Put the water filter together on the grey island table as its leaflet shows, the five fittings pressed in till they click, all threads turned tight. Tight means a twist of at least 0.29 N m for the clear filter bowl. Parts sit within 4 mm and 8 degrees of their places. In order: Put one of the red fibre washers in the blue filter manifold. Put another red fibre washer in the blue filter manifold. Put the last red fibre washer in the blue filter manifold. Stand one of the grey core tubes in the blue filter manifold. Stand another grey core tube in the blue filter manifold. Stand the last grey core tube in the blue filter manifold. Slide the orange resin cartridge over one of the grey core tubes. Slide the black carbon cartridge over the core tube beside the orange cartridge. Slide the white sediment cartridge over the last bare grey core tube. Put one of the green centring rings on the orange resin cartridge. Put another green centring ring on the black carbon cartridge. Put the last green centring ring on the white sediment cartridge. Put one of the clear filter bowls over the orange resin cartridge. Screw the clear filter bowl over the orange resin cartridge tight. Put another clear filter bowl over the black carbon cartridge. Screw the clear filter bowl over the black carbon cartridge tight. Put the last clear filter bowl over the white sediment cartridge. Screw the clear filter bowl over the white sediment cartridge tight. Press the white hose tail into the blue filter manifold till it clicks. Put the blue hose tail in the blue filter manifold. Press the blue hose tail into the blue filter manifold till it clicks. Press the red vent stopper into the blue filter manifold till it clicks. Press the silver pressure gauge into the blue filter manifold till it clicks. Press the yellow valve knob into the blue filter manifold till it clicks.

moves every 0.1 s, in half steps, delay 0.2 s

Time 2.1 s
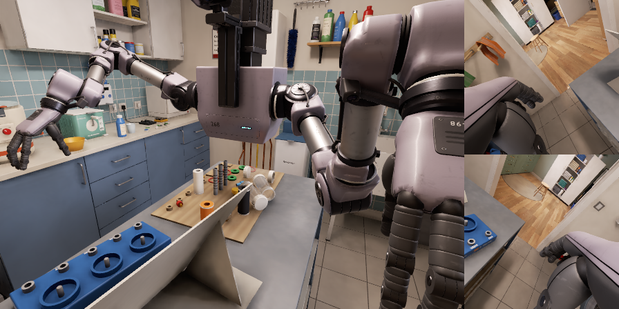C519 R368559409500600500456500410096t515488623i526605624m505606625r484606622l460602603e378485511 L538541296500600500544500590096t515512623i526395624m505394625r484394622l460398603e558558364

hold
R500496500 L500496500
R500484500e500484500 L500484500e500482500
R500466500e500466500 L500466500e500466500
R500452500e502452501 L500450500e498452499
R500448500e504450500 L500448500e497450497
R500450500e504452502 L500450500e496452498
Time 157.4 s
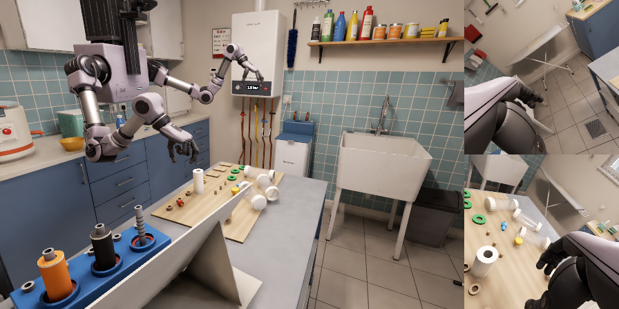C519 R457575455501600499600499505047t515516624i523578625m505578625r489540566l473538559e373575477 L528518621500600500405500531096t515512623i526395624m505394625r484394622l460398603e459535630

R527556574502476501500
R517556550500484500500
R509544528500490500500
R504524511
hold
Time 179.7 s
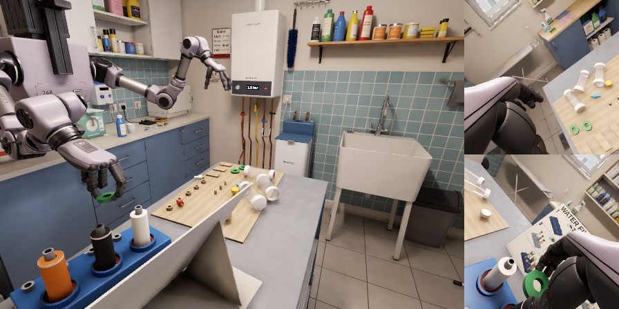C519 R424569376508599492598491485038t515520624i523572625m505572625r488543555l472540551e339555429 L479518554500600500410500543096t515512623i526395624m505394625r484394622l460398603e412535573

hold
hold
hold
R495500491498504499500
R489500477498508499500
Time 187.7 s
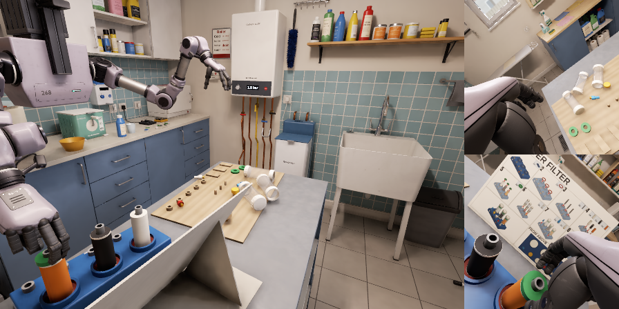C519 R409583347500600498590500456049t515515624i523578625m505579625r489540566l473537559e333548415 L480518553500600500410500544096t515512623i526395624m505394625r484394622l460398603e412535573

R532466568i500501500
R540484580500496500500i500501500
R539496587500496500500
R536500579
R530498563502498501500
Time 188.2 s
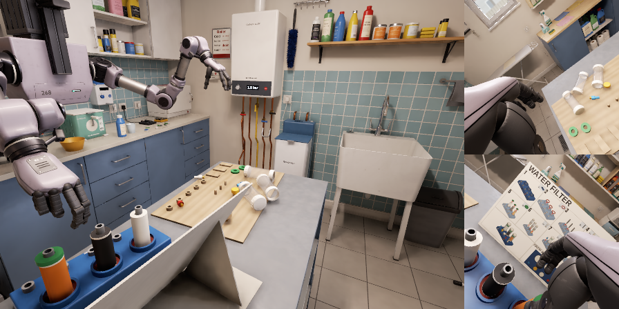C519 R416572361500600499591500458051t515514624i523579625m505580625r489540566l473537559e337550421 L480518553500600500410500544096t515512623i526395624m505394625r484394622l460398603e412535573

R520500542
R510500522
hold
hold
hold
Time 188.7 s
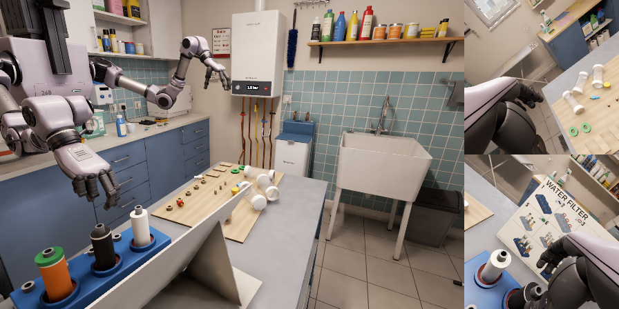C519 R423572375499600499591500459051t515514624i523580625m505580625r489540566l473537559e342552431 L480518554500600500410500544096t515512623i526395624m505394625r484394622l460398603e412535573

hold
hold
R503500499
hold
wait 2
B500501501
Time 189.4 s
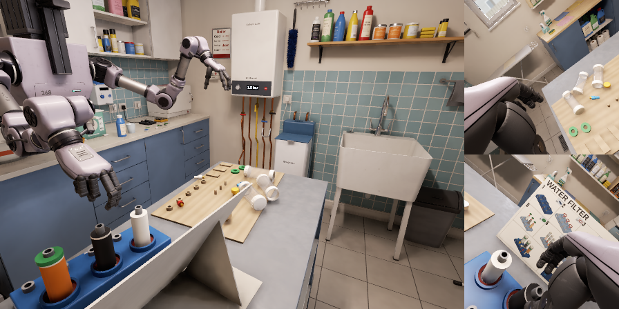C519 R423572375499600499591500459051t515514624i523580625m505580625r489540566l473537559e342552431 L480518554500600500410500543096t515512623i526395624m505394625r484394622l460398603e412535573

B502507507
B504518517
B506530529
B508541541
B510552551
R501500503 B511559558
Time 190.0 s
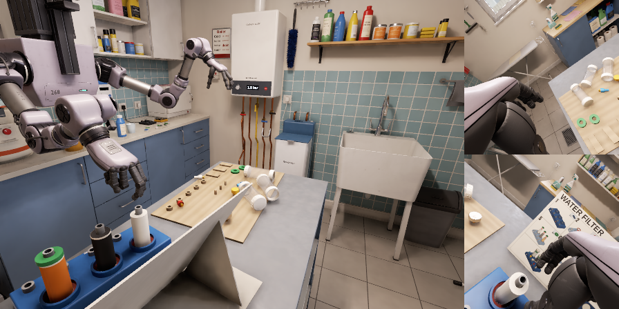C519 R437572390499600499594500465051t515514624i523580625m505580625r489540566l473537559e350552438 L483518571500600500407500538096t515512623i526395624m505394625r484394622l460398603e414535583

B512563562
B512565564
B512564563
B511559559
B510553553
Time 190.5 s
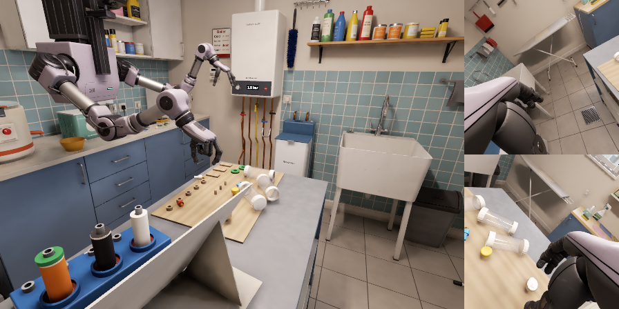C519 R481572450499600499599500486051t515514624i523580625m505580625r489540566l473537559e384552477 L486518637500600500401500517096t515512623i526395624m505394625r484394622l460398603e416535632

B508544544
B506534534
B504522522
hold
hold
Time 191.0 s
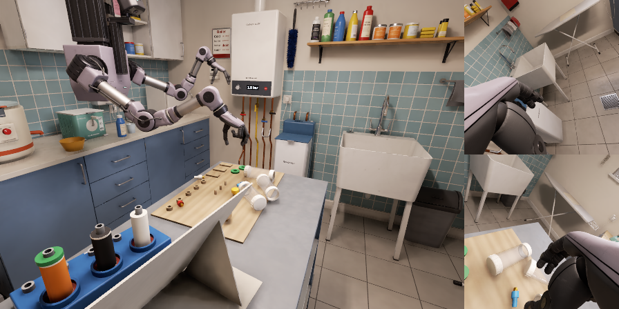C519 R504572501499600499600501502051t515514624i523580625m505580625r489540566l473537559e406552514 L478518686500600500400500501096t515512623i526395624m505394625r484394622l460398603e409535673

hold
hold
hold
hold
R499508511
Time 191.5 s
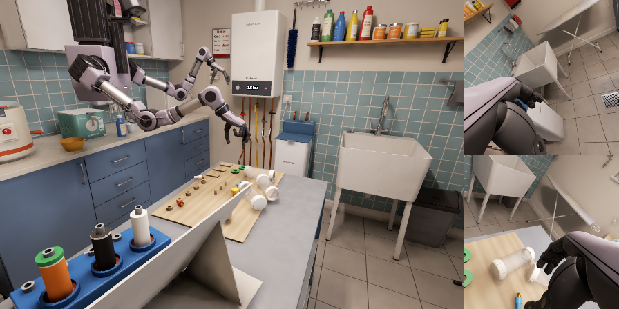C519 R504572503500600499600500503051t515514624i523580625m505580625r489540566l473537559e407552517 L477518688500600500400500500096t515512623i526395624m505394625r484394622l460398603e408535676

R499518526
R500538548500498500500
R501554564
R500568575500498500500
R500574577501496498500
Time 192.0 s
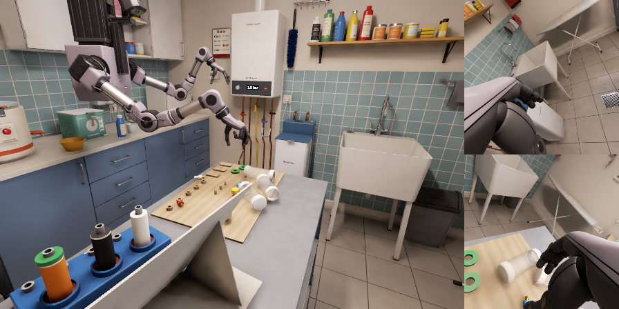C519 R505577510500600499600500504051t515514624i523580625m505580625r489540566l473537559e406554521 L477518688500600500400500500096t515512623i526395624m505394625r484394622l460398603e408535676

R499578574
R499580568500498500500
R499582559502498501500
R500578542
R499558522
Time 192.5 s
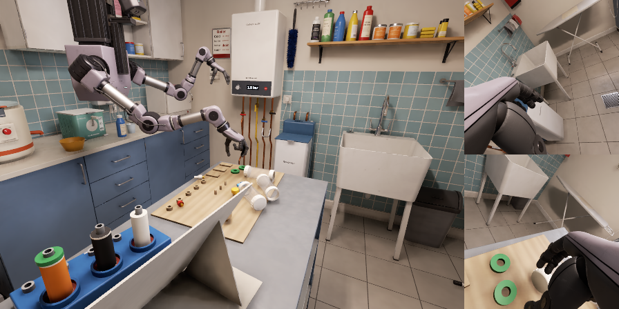C519 R505597529500600500600500506051t515514624i523580625m505580625r489540566l473537559e402559534 L477518688500600500400500500096t515512623i526395624m505394625r484394622l460398603e408535676

R500536509
R499518502
hold
hold
hold
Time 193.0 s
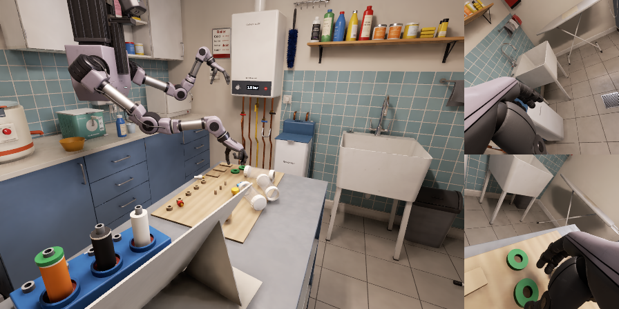C519 R505608533500600500600500506051t515514624i523580625m505580625r489540566l473537559e400560537 L477518688500600500400500500096t515512623i526395624m505394625r484394622l460398603e408535676

R500500500
hold
R499500497
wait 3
R502506501
R502516501
R502528501
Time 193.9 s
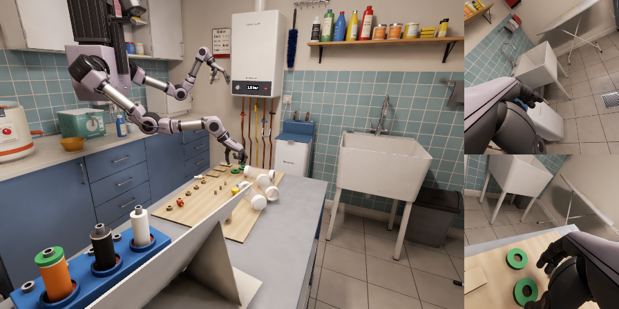C519 R504608533500600500600500506051t515514624i523580625m505580625r489540566l473537559e400560537 L477518688500600500400500500096t515512623i526395624m505394625r484394622l460398603e408535676

R502536501
R502534501498500499500
R500528500t500502500i500498500m500499500
R500520500t500505500i500495500m500496500
R500512500t500505500
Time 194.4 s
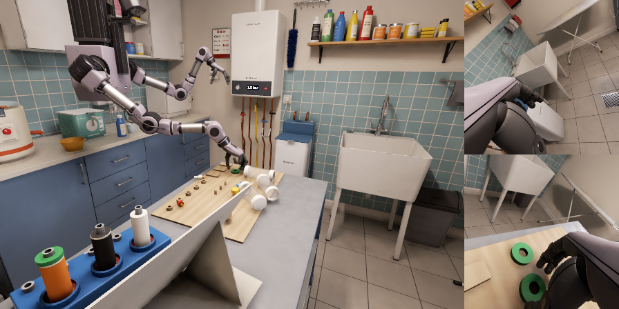C519 R505615533500600500600500507051t515514624i523580625m505580625r489540566l473537559e401559536 L477518688500600500400500500096t515512623i526395624m505394625r484394622l460398603e408535676

Rt500505500i500495500m500496500
Rt500504500i500495500m500496500
R500502500t500504500i500495500m500496500
Rt500499500i500501500m500496500
Rt500504499i500499500m500499500
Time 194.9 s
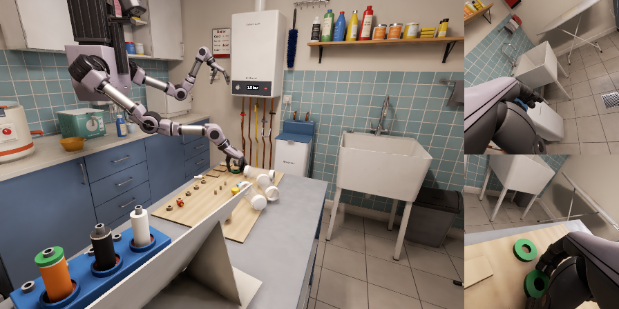C519 R505618533500600500600500507040t515519625i523573625m505574625r489540566l473537559e401559536 L477518688500600500400500500096t515512623i526395624m505394625r484394622l460398603e408535676

Rt501509498i500497499m500498499r500501498l500500498
R498500499t501513498i500494499m500497499r500500497
R498488499t501509499i500496499l500500497
R499472497t500509499i500495499m500496499r500500497
R496446485501502498500r500500497l500500498
R487424470501506498500l500500498
R476414451498510499500t501509498m500495499r500500497l500500498
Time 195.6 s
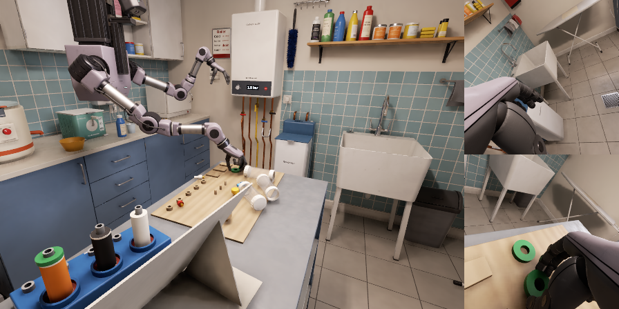C519 R505616533500600499600500506038t515521624i523572625m505574625r489540563l473537556e401560536 L477518688500600500400500500096t515512623i526395624m505394625r484394622l460398603e408535676

R471412440498514499500t502511498i500494499l500500498
R467416429498516499500t502512497m500494498r500501497l500501498
R466418427498516499500l500501498
R465422424498516499500t501512498r500501498
R464426421498518499500r500501499l500501499
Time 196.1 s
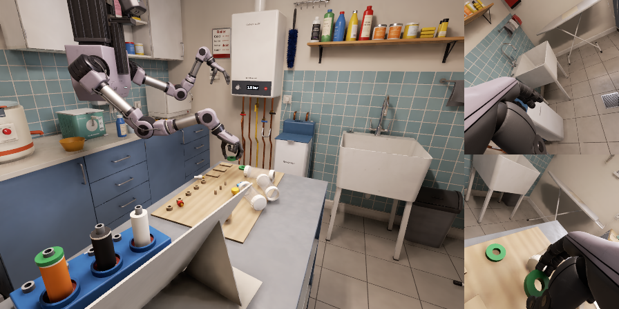C519 R499595520502600499600498497037t515521624i523572625m505573625r489540558l473538553e396565532 L477518688500600500400500500096t515512623i526395624m505394625r484394622l460398603e408535676

R460438415498520499500
R456450409498522499500
R454472404497522501500r500501499l500501499
R453490401496522500500
R450498398496522498500
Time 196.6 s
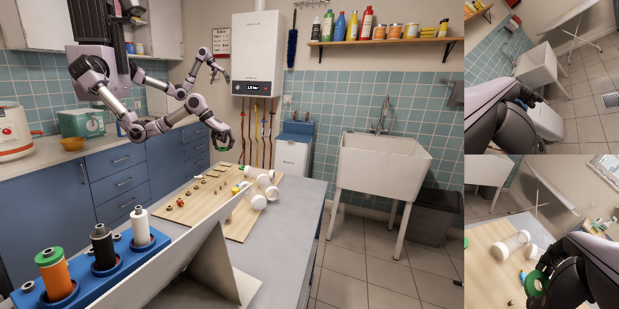C519 R488577499504600497598495480037t515521624i523572625m505573625r488542556l473539552e393567518 L477518688500600500400500500096t515512623i526395624m505394625r484394622l460398603e408535676

R451500400496522498500
R453500401496522498500
R453500401496524498500
R453500401496524498500
R453500401496522498500
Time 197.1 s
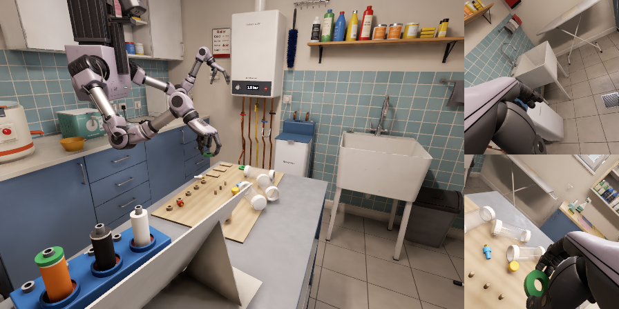C519 R476576473504600493592493461037t515521624i523572625m505573625r488543555l472540551e382569497 L477518688500600500400500500096t515512623i526395624m505394625r484394622l460398603e408535676

R451500400496522500500
R453500401496522500500
R452502398496524498500
R452502398496524498500
R452500403496522498500
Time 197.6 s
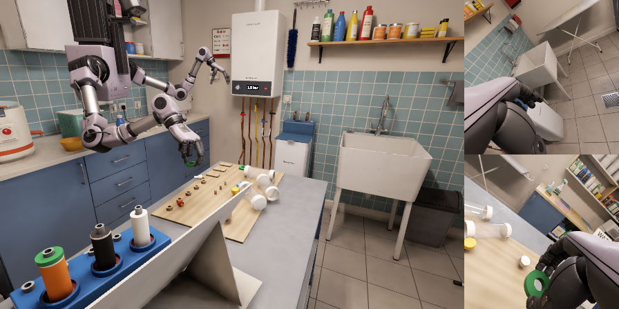C519 R463576447503599489582491443037t515521624i523572625m505573625r488543555l472540551e367563475 L477518688500600500400500500096t515512623i526395624m505394625r484394622l460398603e408535676

R453500401496522500500
R453500401496522500500
R453500401496522500500
R452500398496524500500
R451500400496524500500
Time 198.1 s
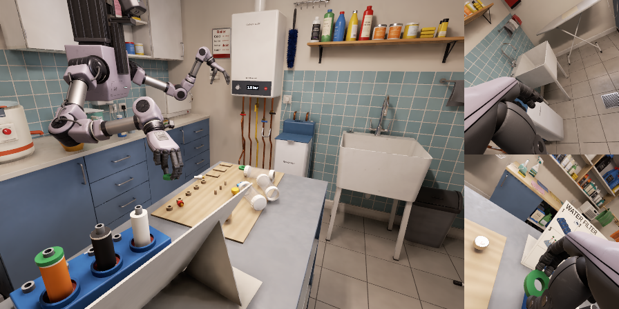C519 R451576420501599485568488428037t515521624i523572625m505573625r488543555l472540551e353549457 L477518688500600500400500500096t515512623i526395624m505394625r484394622l460398603e408535676

R453500401496522500500
R453500401496522500500
R454500404496522500500
R452500403496522500500
R456500405496522500500
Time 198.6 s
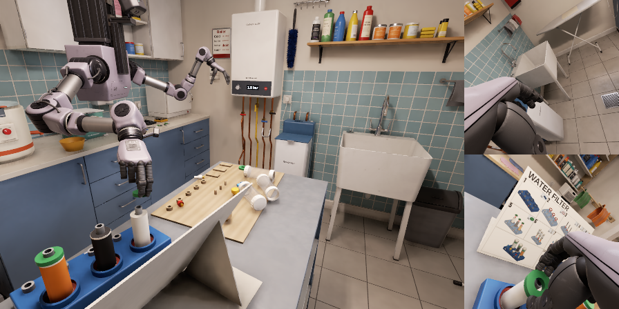C519 R438576394498598482552486416037t515521624i523572625m505573625r488543555l472540551e347536448 L477518688500600500400500500096t515512623i526395624m505394625r484394622l460398603e408535676

R459502413496520500500
R469506435496516500500
R480508458495510502500
R492512479497506501500
R497514492
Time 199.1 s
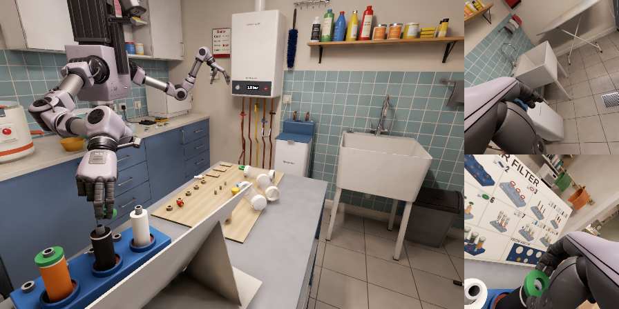C519 R427576370494598480535483408037t515521624i523572625m505573625r488543555l472540551e351535448 L477518688500600500400500500096t515512623i526395624m505394625r484394622l460398603e408535676

R500510500
R499508502
R502504501
hold
hold
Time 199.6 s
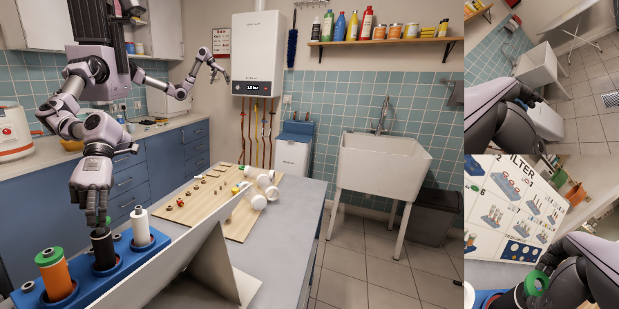C519 R425579368493597479533482407037t515521624i523572625m505573625r488543555l472540551e353538450 L477518688500600500400500500096t515512623i526395624m505394625r484394622l460398603e408535676

hold
R499500502
R498500504
R498502504
R498502504
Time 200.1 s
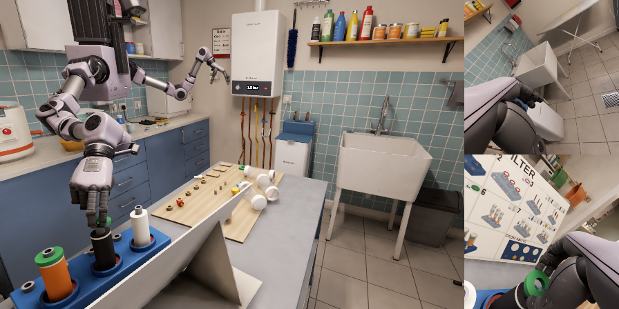C519 R425579368493597479533482407037t515521624i523572625m505573625r488543555l472540551e354538450 L477518688500600500400500500096t515512623i526395624m505394625r484394622l460398603e408535676

R498504504
R499504502
R499506502
hold
R498504499
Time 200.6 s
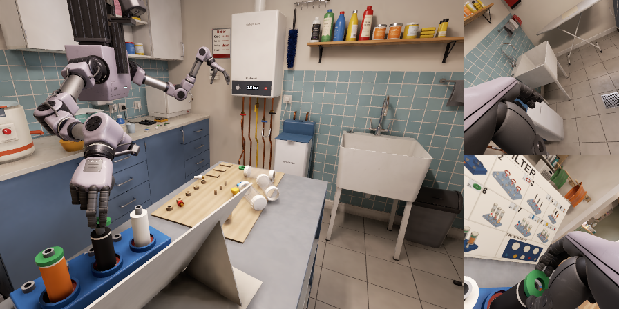C519 R425580369493597479533482407037t515521624i523572625m505573625r488543555l472540551e352538450 L477518688500600500400500500096t515512623i526395624m505394625r484394622l460398603e408535676

R499502497
R500502496
R500500496
R499500497503500499500
R499502497505500498500
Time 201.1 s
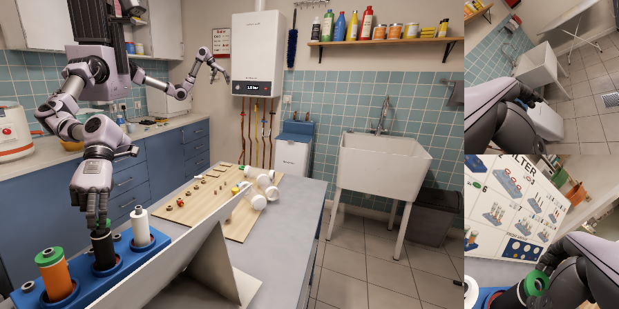C519 R425581368493597479533482407037t515521624i523572625m505573625r488543555l472540551e353538450 L477518688500600500400500500096t515512623i526395624m505394625r484394622l460398603e408535676

R499502497511500496500
R499504497515500496500
R498504495515500496500
R499506497515500496500
R499506497513500495500
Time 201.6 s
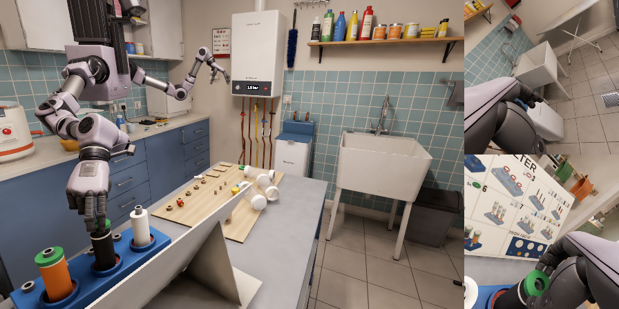C519 R425582368496599487533489406037t515521624i523572625m505573625r488543555l472540551e354537449 L477518688500600500400500500096t515512623i526395624m505394625r484394622l460398603e408535676

R501506498513500495500
R499508497511500496500
R500508500508500497500
R500510500
R500510500
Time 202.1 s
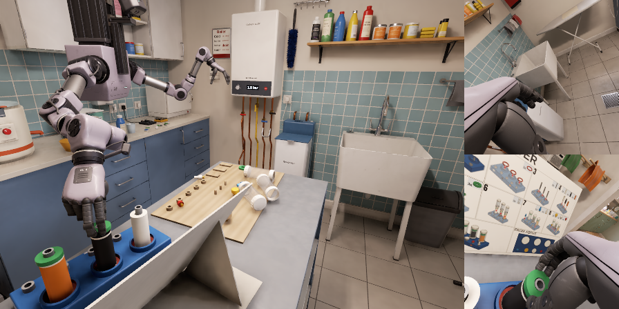C519 R425583367500600498533499405037t515521624i523572625m505573625r488543555l472540551e357535449 L477518688500600500400500500096t515512623i526395624m505394625r484394622l460398603e408535676

R500510500
hold
hold
hold
Rt500506499i500497499m500497499
Rt500499500i500499500m500499500
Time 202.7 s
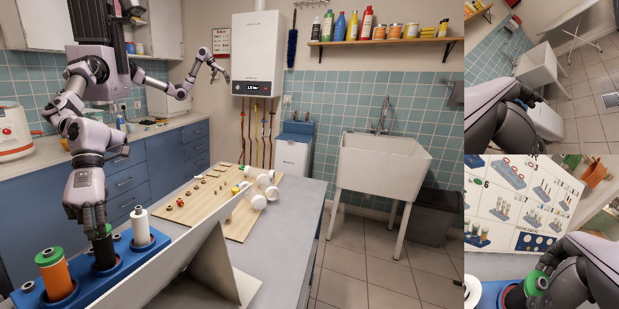C519 R425585368500600500533500405038t515520624i523572625m505573625r488543555l472540551e359536450 L477518688500600500400500500096t515512623i526395624m505394625r484394622l460398603e408535676

Ri500501500m500501500
hold
Rt501500500i500501500m500501500
Rt500499500i500502500m500502500
Rt500496500i500504500m500504500
hold
Ri500503500r500499504l500499503
Rr500499505l500499504
Ri500501500r500499505l500499505
Rr500499506l500499505
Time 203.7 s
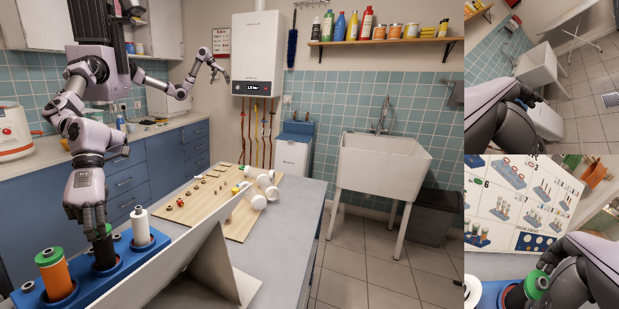C519 R425585368500600500533500405048t515515624i523577625m505578625r488542556l472540551e359536450 L477518688500600500400500500096t515512623i526395624m505394625r484394622l460398603e408535676

R500492500r500499505l500499504
R500482500r500499504l500499503
R503466503500498500500
R507452514502496501500
R517448534502488501500t500499500i500502500m500501500r500500501
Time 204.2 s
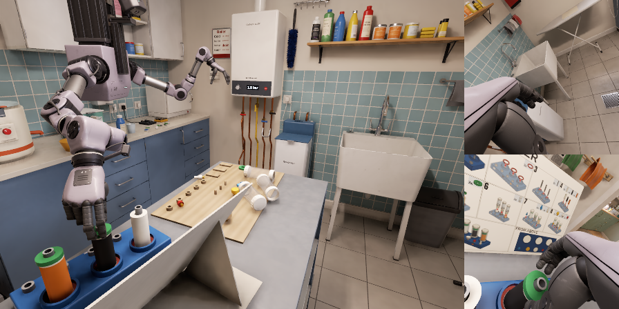C519 R425584368500600499533499405048t515515624i523578625m505578625r489540565l473538559e358535450 L477518688500600500400500500096t515512623i526395624m505394625r484394622l460398603e408535676

R529456560500480500500
R536476583500474500500
R545490598503470499500
R548500606503468499500
R550502607503466499500
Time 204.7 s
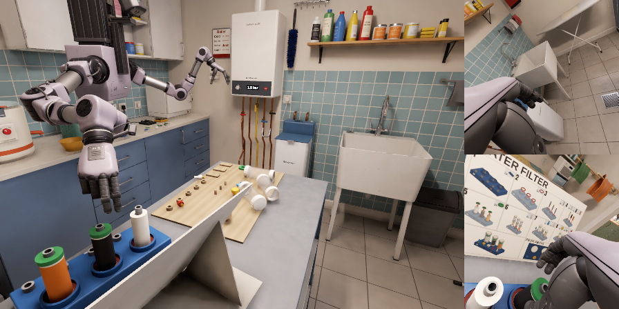C519 R430573379500600499545499410050t515514624i523580625m505579625r489540566l473537559e347524444 L477518688500600500400500500096t515512623i526395624m505394625r484394622l460398603e408535676

R550502607502466501500
R550500602503466499500
R549500604503466499500
R550498602502468501500
R550500605502468501500
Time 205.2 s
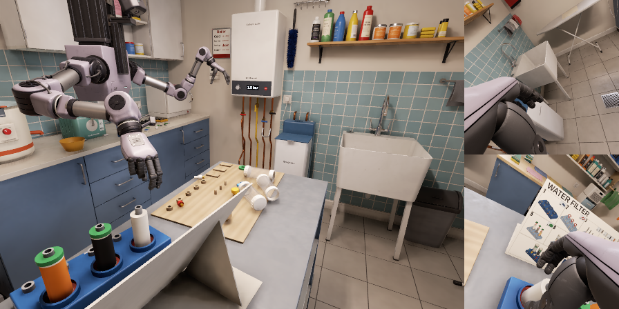C519 R443573406500600499569500427051t515514624i523580625m505579625r489540566l473537559e345523443 L477518688500600500400500500096t515512623i526395624m505394625r484394622l460398603e408535676

R550500602500468500500
R546504601500468500500
R548510602503468499500
R543516593502470501500
R536520574500476500500
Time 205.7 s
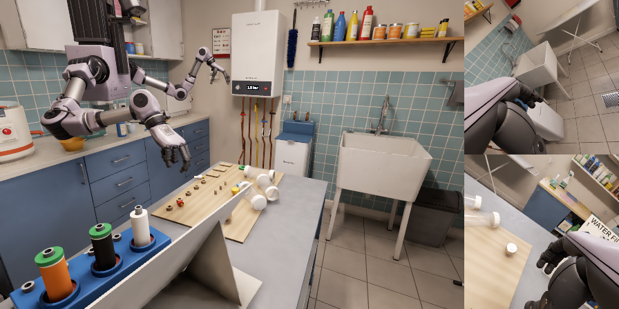C519 R456573434500600500587500451051t515514624i523580625m505579625r489540566l473537559e355545455 L477518688500600500400500500096t515512623i526395624m505394625r484394622l460398603e408535676

R526520554500484500500
R512514526500492500500
R505508509
R501504503
hold
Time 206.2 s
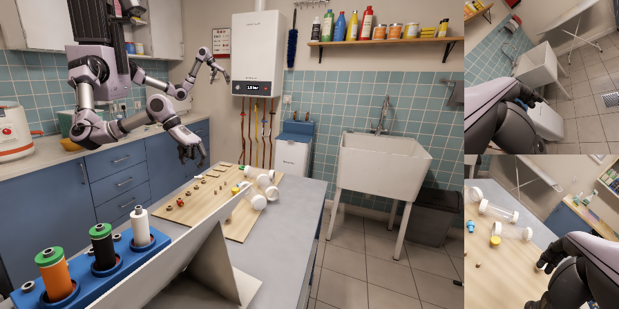C519 R464577451500600500595500468051t515514624i523580625m505579625r489540566l473537559e365558468 L477518688500600500400500500096t515512623i526395624m505394625r484394622l460398603e408535676

hold
hold
B503503499
B511512499
B521523498
B527530498
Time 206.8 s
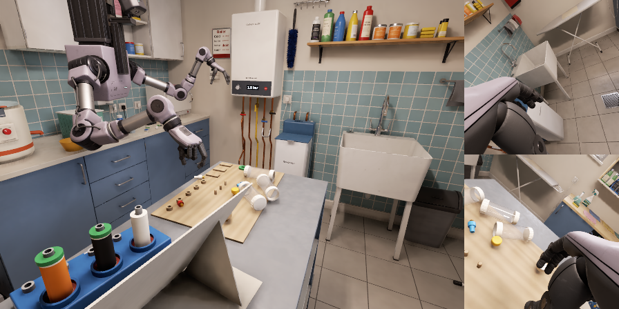C519 R464578451500600500595500468051t515514624i523580625m505579625r489540566l473537559e365558468 L478518688500600500400500500096t515512623i526395624m505394625r484394622l460398603e409535676

B525527498
B516517499
hold
hold
hold
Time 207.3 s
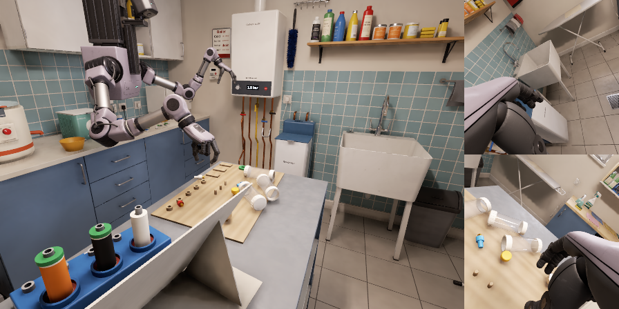C519 R475578463500600500595500467051t515514624i523580625m505579625r489540566l473537559e376558480 L490518700500600500400500501096t515512623i526395624m505394625r484394622l460398603e420535688

hold
hold
hold
R506500511500496500500
R512500526500492500500
R523500550500484500500
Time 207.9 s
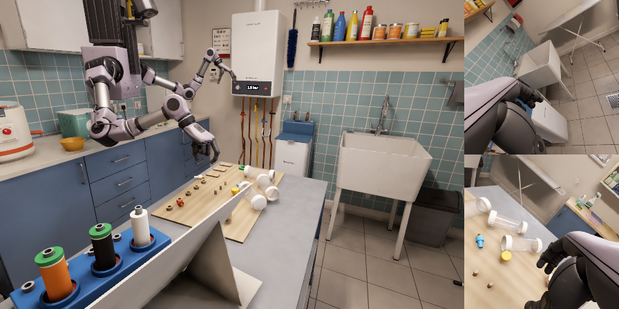C519 R475578462500600500595500467051t515514624i523580625m505579625r489540566l473537559e376558480 L489518699500600500400500501096t515512623i526395624m505394625r484394622l460398603e420535687

R533500571500478500500
R542500586500474500500
R547500594500470500500
R547500599500468500500
R549500600500468500500
